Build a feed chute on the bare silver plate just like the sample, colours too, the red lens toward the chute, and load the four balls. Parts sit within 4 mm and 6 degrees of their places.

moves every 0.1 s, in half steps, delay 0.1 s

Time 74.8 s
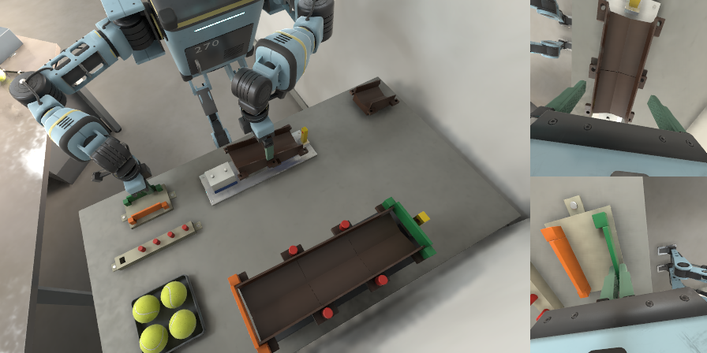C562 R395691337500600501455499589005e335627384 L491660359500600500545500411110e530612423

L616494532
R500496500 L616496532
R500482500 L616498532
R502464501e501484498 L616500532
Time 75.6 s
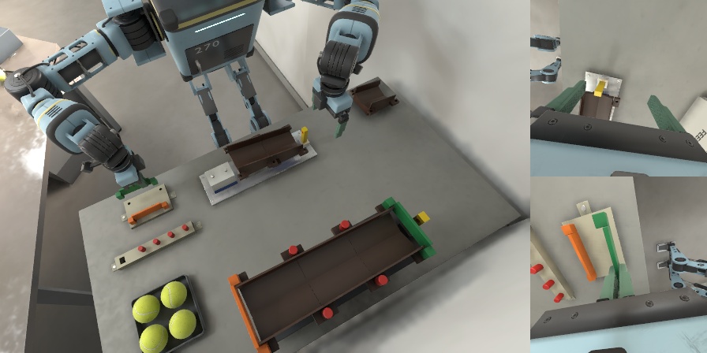C562 R397674337500600500461500592004e336622383 L544658375500600500545500411110e566612448

R560406517502532501500 L616502532
R579422521502538501500 L616504532
R599446525500540500500 L614510531
R609468528500540500500e572470458 L610518530e525504539
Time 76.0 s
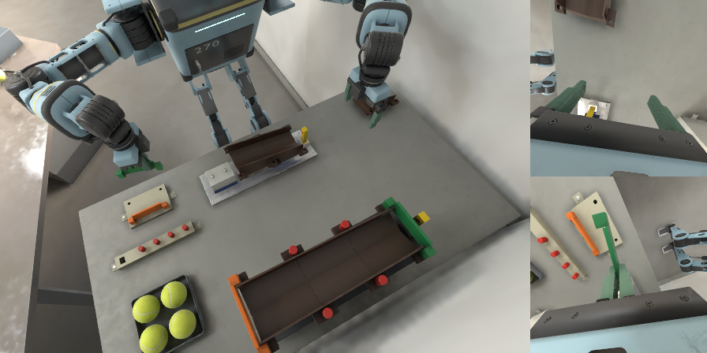C562 R411658341500600501484499599004e343618378 L566658381500600500545500411110e573613456

R613486529500540500500e580468460 L599534527
R614494529500542500500 L581544523
R616500530501542498500 L548544515
R616500530501542498500 L522534505
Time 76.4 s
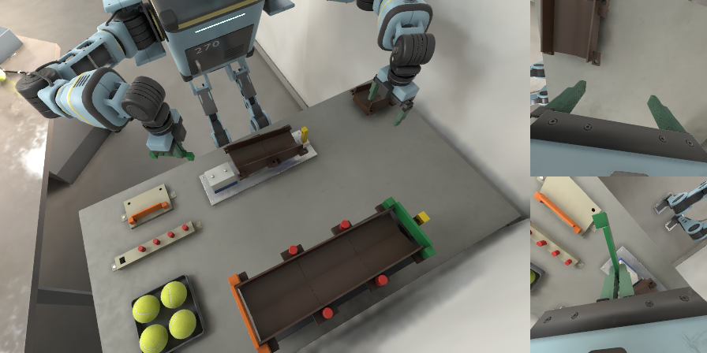C562 R439655348500600501518499598004e365612367 L586667387500600500545500411110e578617463

R614500531500540500500 L504518499
R614500531500540500500 L500506500
R614500529501542498500e605482491
R614500529501542498500
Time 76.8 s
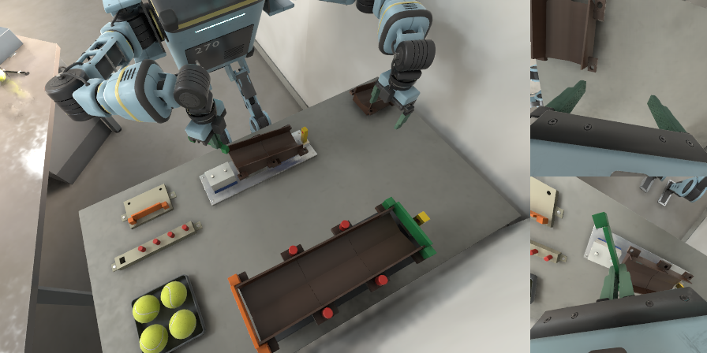C562 R460655354500600501544499590004e382610364 L587670387500600500545500411110e578618463

R614500529500540500500
R616502532500540500500
R616500532498542499500
R614502529498542499500
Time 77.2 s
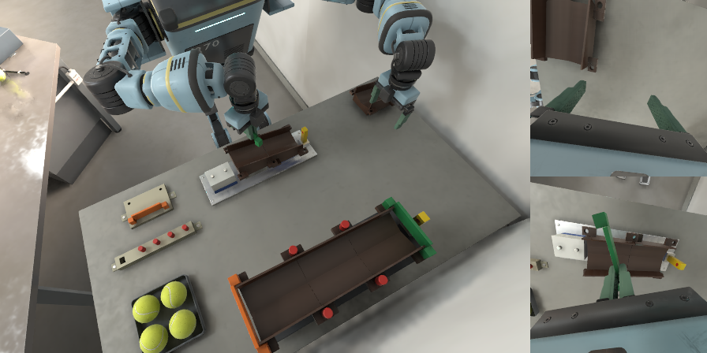C562 R489655362500600500572500569004e412607366 L587670387500600500545500411110e578618463

R614506529498538499500
R613514529501534498500
R605530526501526498500
R592548522498518499500
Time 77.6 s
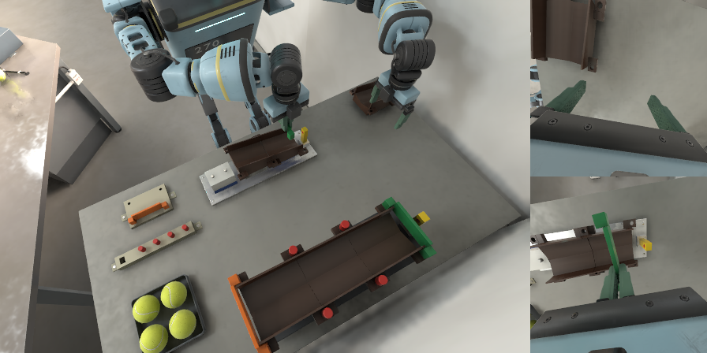C562 R513658368500600501587500549004e436609377 L587669387500600500545500411110e578618463

R557562513498508499500
R522566505
R501548496
R497526495
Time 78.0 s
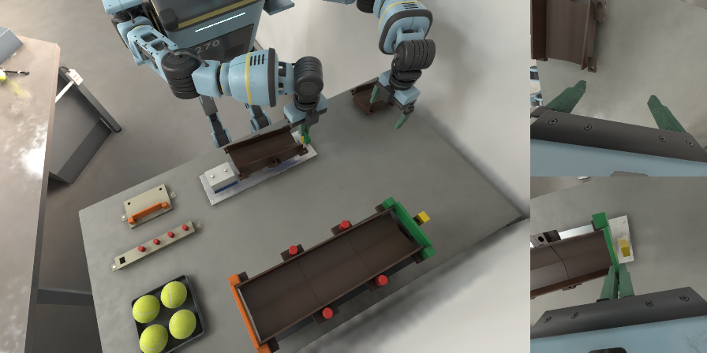C562 R520670370500600500589500546004e444615381 L587670387500600500545500411110e578618463

R499510497
R500504500
hold
hold
hold
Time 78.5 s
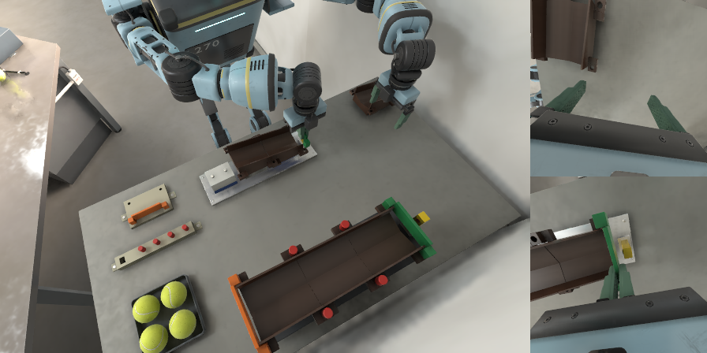C562 R520672370500600500589500546004e444617381 L587669387500600500545500411110e578618463

R500502500
R498504499
R496508499
R497508497
R497508497
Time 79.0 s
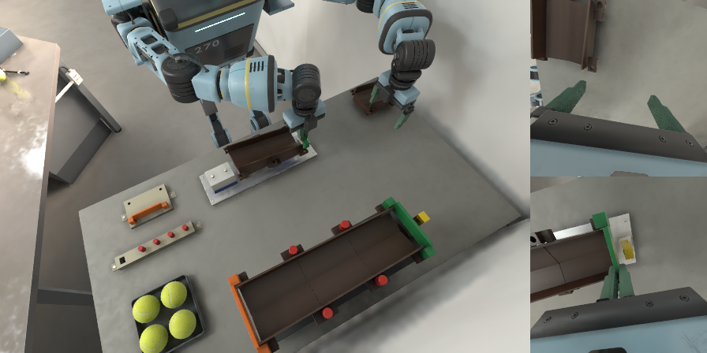C562 R520673370500600500589500546004e443617380 L587669387500600500545500411110e578618463

R497506497
R499508497
R499508497
R500510500
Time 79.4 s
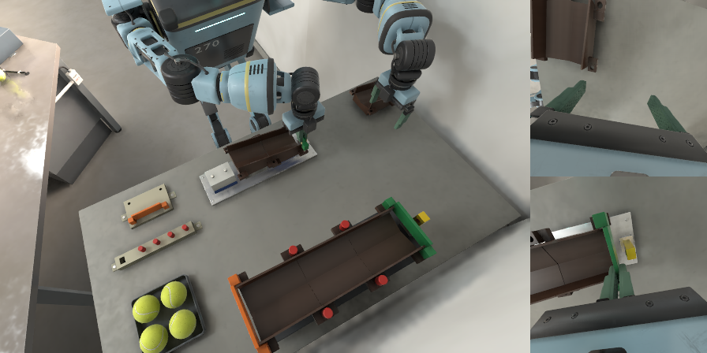C562 R519675369500600500589500546004e443618380 L587669387500600500545500411110e578618463

R500510500
R500510500
R500508500
R500508500
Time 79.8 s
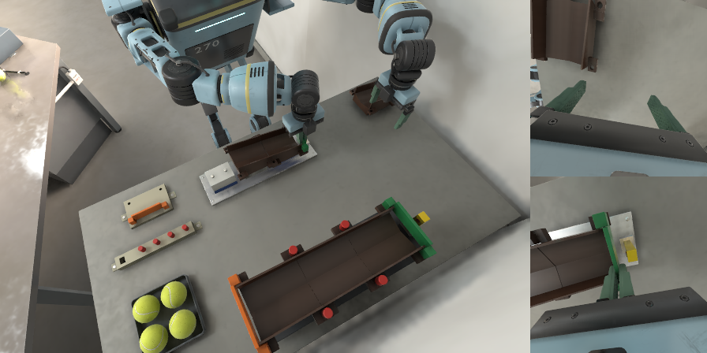C562 R519677369500600500589500546004e443619380 L587669387500600500545500411110e578618463

R500510500
R500508500
hold
hold
R500504500500500500531
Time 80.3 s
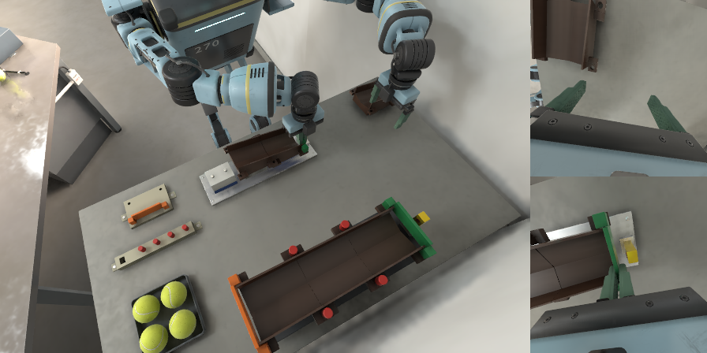C562 R519678369501600499589500546004e443620380 L587669387500600500545500411110e578618463

R500500500
hold
hold
hold
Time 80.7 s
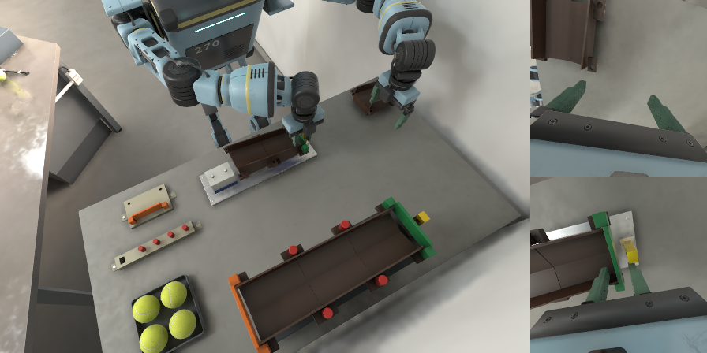C562 R519678369500600499589500546035e443620380 L587669387500600500545500411110e578618463

R500496500
R500476500
R496452499
R483430488500496500500
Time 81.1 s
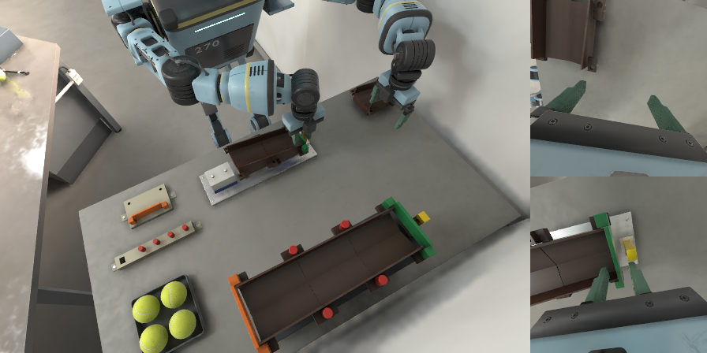C562 R519673369501600499589500546035e442617380 L587669387500600500545500411110e578618463

R464422474500490500500
R437436455500476500500
R415460438500464500500
R405480428500456500500
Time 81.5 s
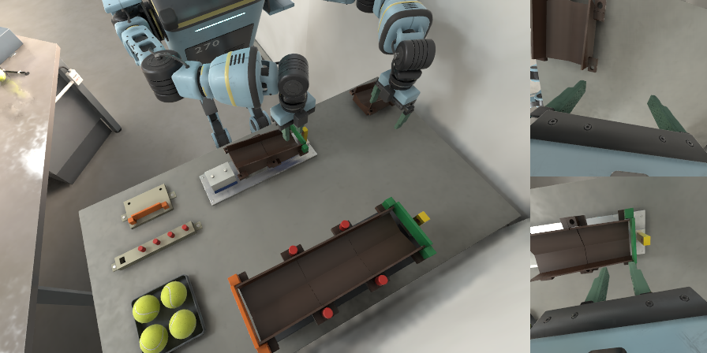C562 R507659360501600499580500560035e430610373 L587669387500600500545500411110e578618463

R403492430500450500500
R403498430500448500500
R403500430499450502500e416500474
R403500430499450502500e424500482
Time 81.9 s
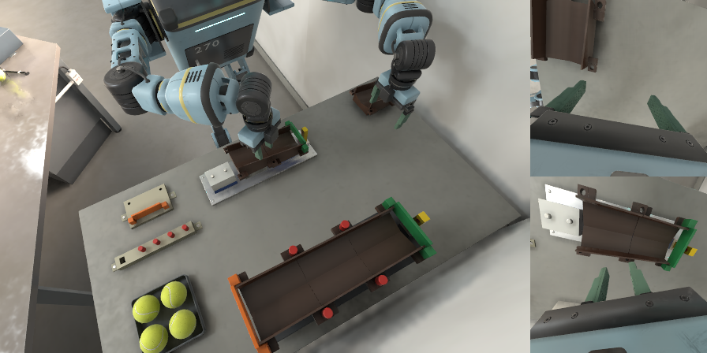C562 R485658344501600500552500585035e411610365 L587669387500600500545500411110e578618463

R403500428500450500500e422502488
R403502428500450500500
R403498430500450500500
R403500430498448499500
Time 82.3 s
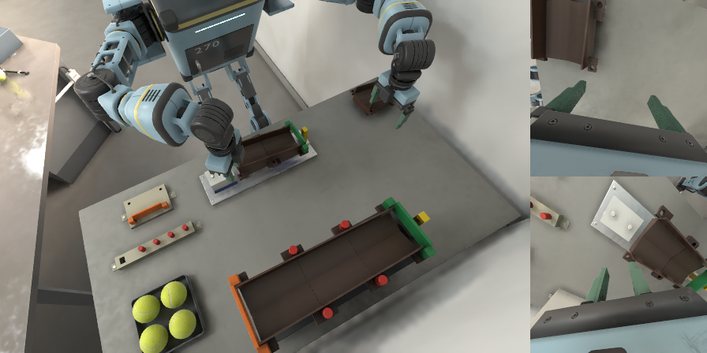C562 R464658329501600500517499599035e395611363 L587669387500600500545500411110e578618463

R403504430497448501500
R403510430499450502500
R404520430500450500500
R413542435500452500500
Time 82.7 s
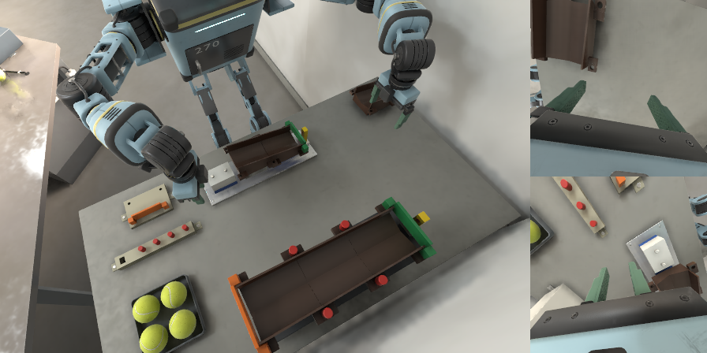C562 R443660313501600501479499598035e384614363 L587669387500600500545500411110e578618463

R423562445497456501500
R445580460497468501500
R472586476500482500500
R488568490500492500500
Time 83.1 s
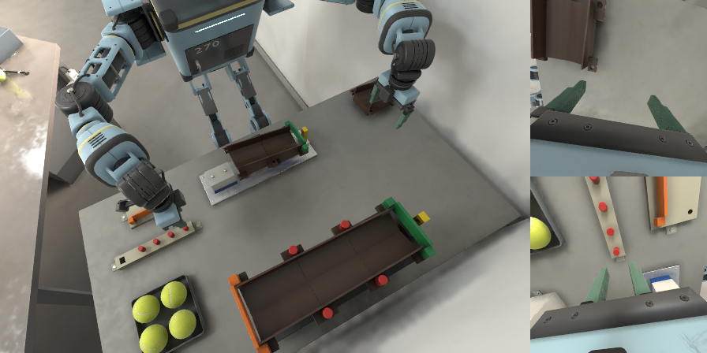C562 R431676304500600501456499590035e381622363 L587669387500600500545500411110e578618463

R497542497
R500518500
hold
hold
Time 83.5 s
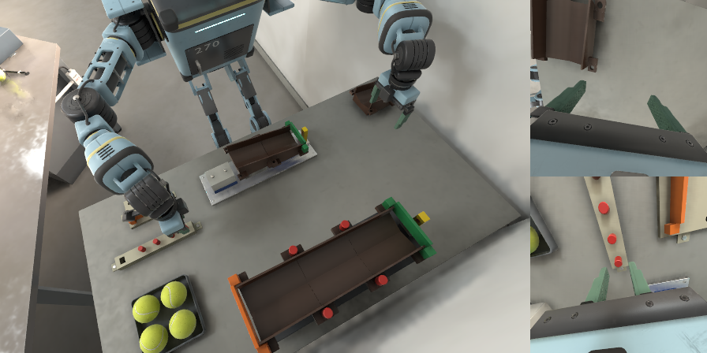C562 R430682304500600501455500589035e381625363 L587669387500600500545500411110e578618463

hold
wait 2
R500520500
R500538500499500502500
R501540498
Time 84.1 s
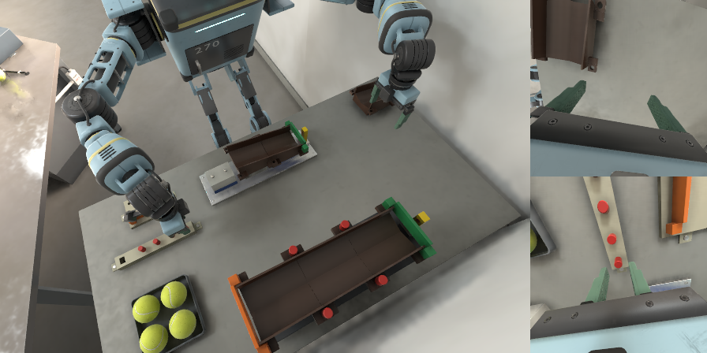C562 R430686304500600500455499589035e381626363 L587669387500600500545500411110e578618463

R501528498
R498516499
hold
hold
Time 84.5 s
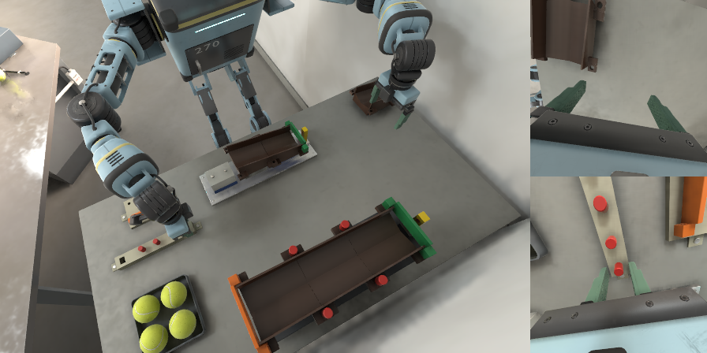C562 R430690304499600500455500589035e382628363 L587669387500600500545500411110e578618463

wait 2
R499500502500500500464
hold
R498500499
hold
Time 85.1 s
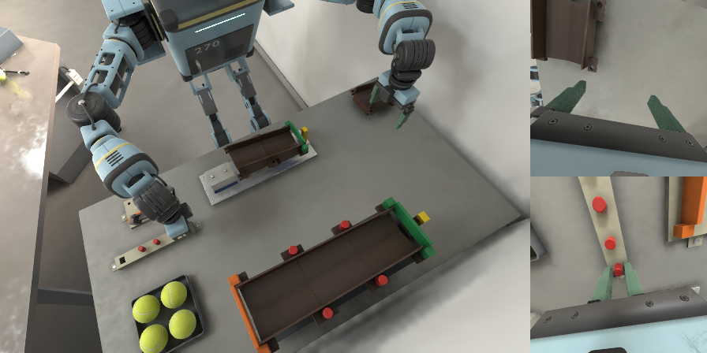C562 R430690304500600500455500589014e381628363 L587669387500600500545500411110e578618463

R500500500
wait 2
R500498500
R500482500
R500464500
R499448502500498500500e499468497
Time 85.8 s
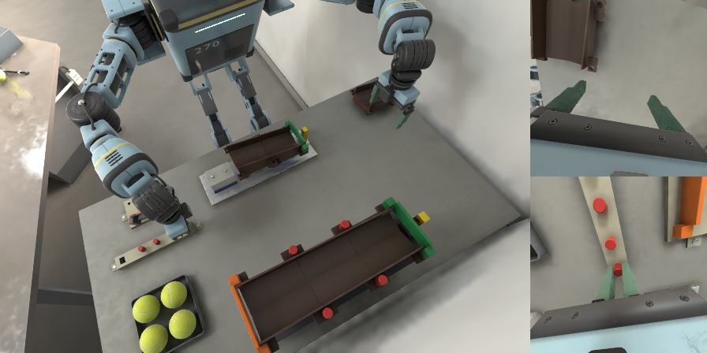C562 R430687304500600500455500589013e381626363 L587669387500600500545500411110e578618463

R503436505500494500500
R509416511500482500500
R518400522500468500500
R533400542500454500500
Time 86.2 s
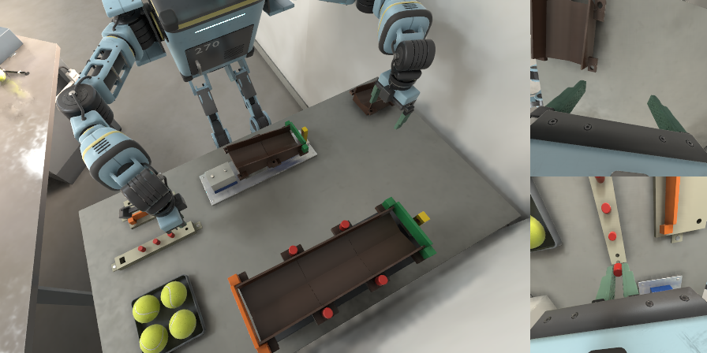C562 R431672305500600500447500585013e380618363 L587669387500600500545500411110e578618463

R546414560500444500500
R558438577502442501500
R565460587502442501500
R571482594502442501500
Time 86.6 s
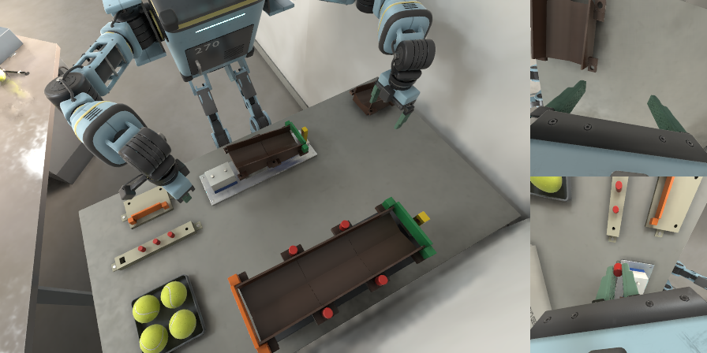C562 R442655320499600500417500556013e380612364 L587669387500600500545500411110e578618463

R573492594500442500500
R573500594500442500500e532492497
R573500596502442501500e536492499
R573500596503442499500e542496499
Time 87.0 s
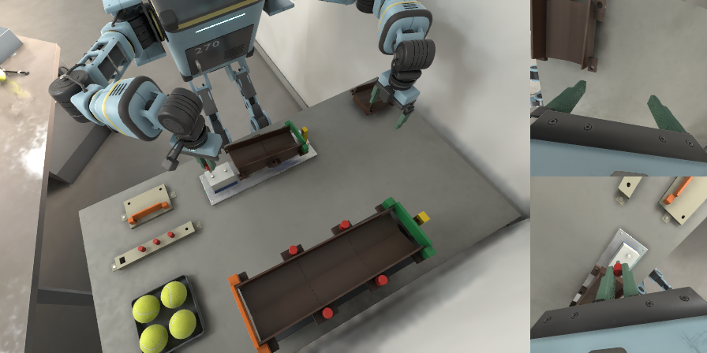C562 R458653340499600500401499515013e387610363 L587669387500600500545500411110e578618463

R573502596501442498500e551498499
R573504594500444500500e558498501
R573506594500446500500e566500504
R572518592502458501500e567504506
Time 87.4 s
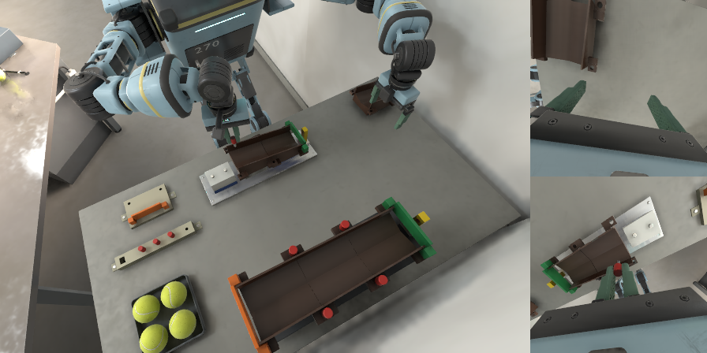C562 R473654361499600500404499472013e399610363 L587669387500600500545500411110e578618463

R564530583503472499500
R539548550501486498500
R514558517
R499546502
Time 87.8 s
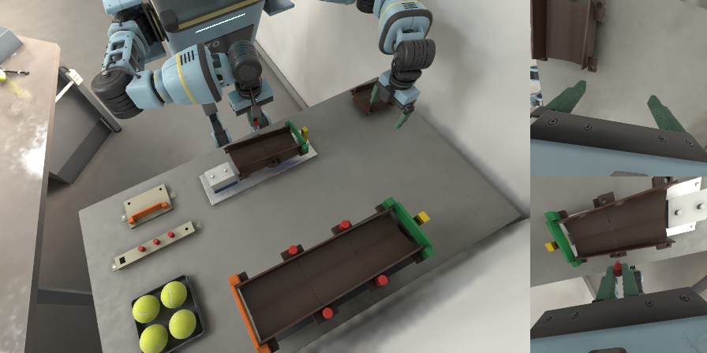C562 R484662375499600500411500455013e408614364 L587669387500600500545500411110e578618463

R498526499500500500500
R501510498
hold
hold
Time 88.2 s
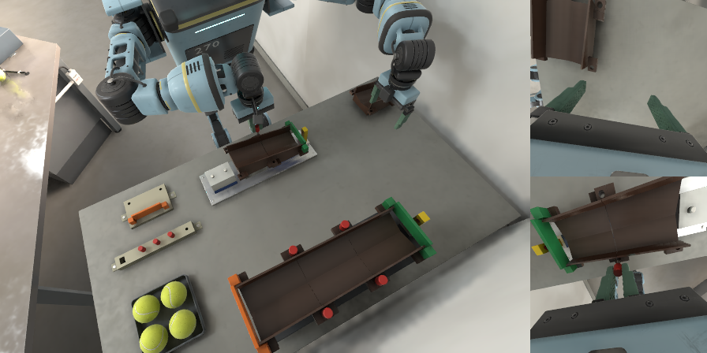C562 R484667375500600500411500455013e408616364 L587669387500600500545500411110e578618463

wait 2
R500502500
R499504497
R499506497
R501506496
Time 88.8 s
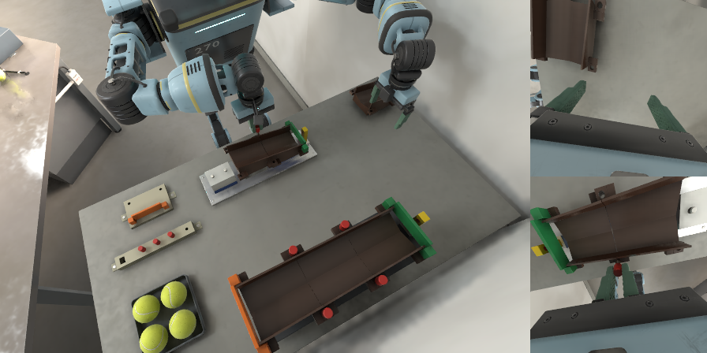C562 R484667375500600500411500455013e408616364 L587669387500600500545500411110e578618463

R501506496
R501508498
R500510500
R499510502
